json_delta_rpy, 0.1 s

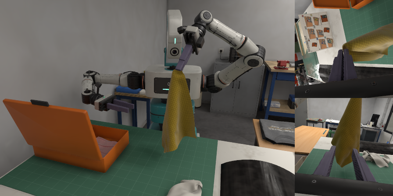R 362 -195 213, 24 97 -9, 97 -24 0, 44. L 452 50 441, 60 -35 -72, -71 19 -68, 2. Base. Camera 1318 81 629, -92 -18 -34, -18 98 -1

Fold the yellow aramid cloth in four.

{"left": {"position": {"x": -3.2, "y": 5.2, "z": 8.1}, "rotation": {"roll": 0.4, "pitch": -1.7, "yaw": -1.1}, "grip": 0.04}}
